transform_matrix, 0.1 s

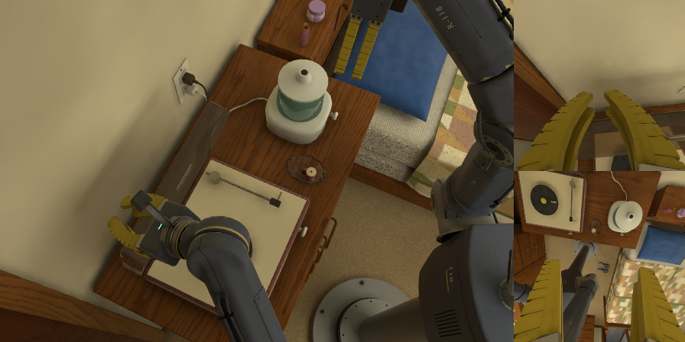R 348 -396 1657, 0 0 -100, -39 -92 0, 110. L 775 -137 1507, 77 -40 -49, -46 -89 0, 19. Camera 540 117 2284, -1 -40 -92, -100 2 0
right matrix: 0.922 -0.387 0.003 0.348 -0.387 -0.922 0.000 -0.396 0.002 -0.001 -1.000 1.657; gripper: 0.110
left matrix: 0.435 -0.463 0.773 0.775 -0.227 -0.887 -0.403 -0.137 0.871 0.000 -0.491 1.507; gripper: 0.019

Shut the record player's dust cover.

right matrix: 0.922 -0.388 0.002 0.348 -0.388 -0.922 -0.001 -0.396 0.002 0.000 -1.000 1.657
left matrix: 0.466 -0.485 0.740 0.729 -0.261 -0.875 -0.408 -0.114 0.845 -0.003 -0.535 1.489; gripper: 0.018
